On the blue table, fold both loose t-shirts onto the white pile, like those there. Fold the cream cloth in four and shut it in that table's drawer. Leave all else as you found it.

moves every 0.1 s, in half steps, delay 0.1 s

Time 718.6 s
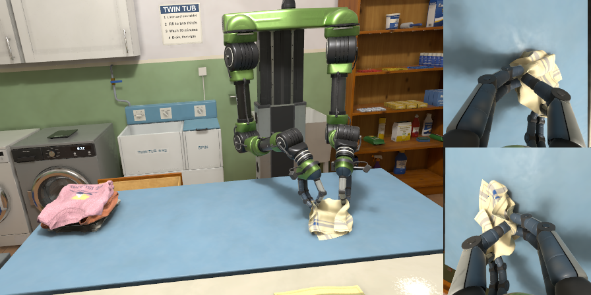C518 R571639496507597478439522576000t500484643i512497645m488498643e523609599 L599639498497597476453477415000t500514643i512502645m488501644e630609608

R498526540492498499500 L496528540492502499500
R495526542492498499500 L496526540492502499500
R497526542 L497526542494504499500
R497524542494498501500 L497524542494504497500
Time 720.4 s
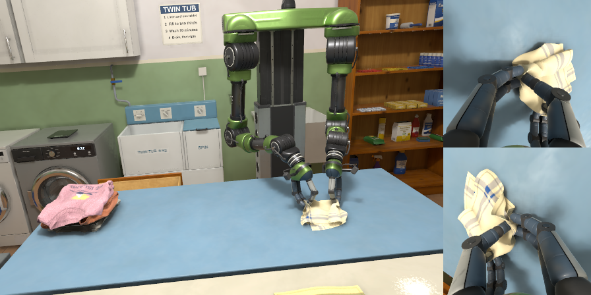C518 R569647513508595471437527572000t500484643i512497645m488498644e513608617 L598647515497595470449473419000t500514643i512502645m488501644e636608628

Rt500486503i500526502m500524503 L502496504t500516502i500469502m500471503
R498496504t500482503i500533502m500532503 L502496504t500520503i500470502m500471503
R500494504t500486502i500524501 L502496504i500477501m500479502
R500494504i500513500m500513500 L502496504t500507501i500490500m500490500
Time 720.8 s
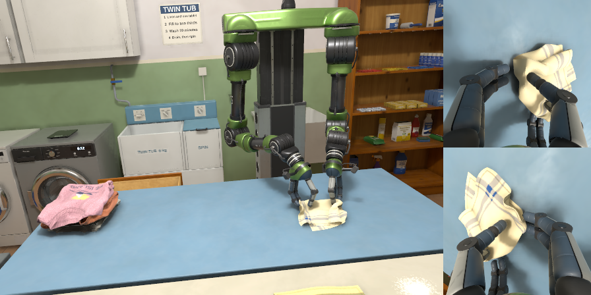C518 R569646513507595471436527572040t500470645i512526647m488526647e513608618 L598646515497595470449473419040t500530645i512473647m488473647e636608628

R497496506t500499500m500504500 L501496506
R497496506i500501500 L501494506m500499500
R497496506
R498494504 L500494504
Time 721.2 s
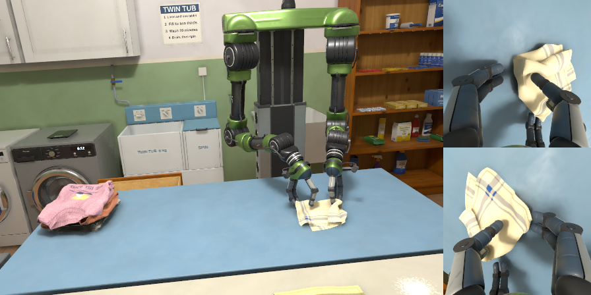C518 R568646513507595471436527572045t500468645i512531646m488530647e513607618 L598646516497595470449473419045t500532646i512470647m488469647e636608629

L502496504
R498496504 L502496504
R500496504 L502496504
hold
